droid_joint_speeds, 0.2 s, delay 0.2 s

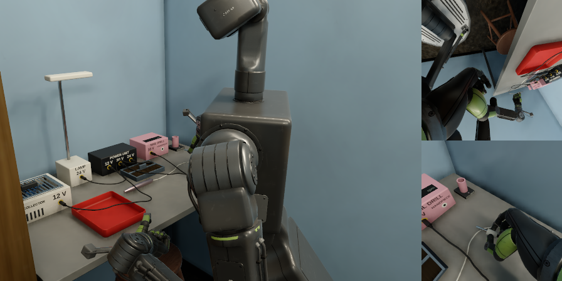R joints -11 31 49 105 14 -87 78, 295 -651 56, 47 4 -88, -25 -95 -18, 2, tips 20 34 106, 18 57 108, 6 46 62, -10 43 56, -22 42 51. L joints -16 13 -17 130 65 -79 128, 259 -32 98, 11 -97 19, 12 20 97, 14, tips 17 -27 106, 17 -67 107, 7 -44 74, -10 -41 66, -22 -39 59. Torso joints 426. Base. Camera -28 733 624, 16 -93 -33, -98 -18 2

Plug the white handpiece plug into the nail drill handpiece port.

[0.50, 0.05, -0.34, -0.51, -0.41, -0.04, 0.45, 1.00, 0.000, 0.000, 0.000, 0.000, 0.000, 0.000, 0.000, 0.000, 0.000, 0.000, 0.000, 0.000, 0.000, 0.000, 0.000, 0.00, 0.00, 0.00, 0.00, 0.00, 0.00, 0.00, 0.85, 0.000, 0.000, 0.000, 0.000, 0.000, 0.000, 0.000, 0.000, 0.000, 0.000, 0.000, 0.000, 0.000, 0.000, 0.000, 0.000, 0.000, 0.000, 0.00]
